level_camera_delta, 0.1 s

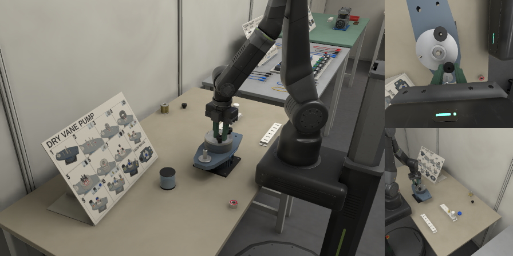R 112 647 1121, 0 100 1, 80 0 -60, 26. Base. Camera 799, 1 48 88, 100 -1 0

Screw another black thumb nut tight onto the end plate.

R499500500500556501489 B500500500
